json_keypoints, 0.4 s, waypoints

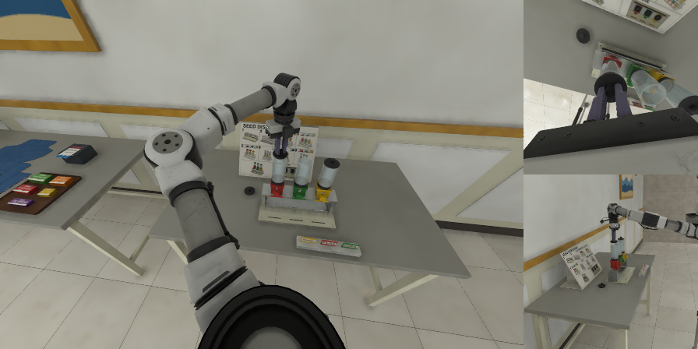R 800 3 333, 0 0 -100, 50 -87 0, 16. Base. Head 7 44. Camera 252 9 722, 72 9 -69, 12 -99 0
{"arm": {"points": [799.4, 3.0, 453.1, 790.7, 19.1, 333.1, 808.6, -12.2, 333.0]}, "base": [0.0, 0.0, 0.000], "head": [0.120, 0.760]}

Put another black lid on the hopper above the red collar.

{"arm": {"points": [798.6, 3.1, 447.8, 792.0, 15.8, 327.8, 806.4, -9.4, 327.9]}, "base": [0.0, -0.2, 0.000]}
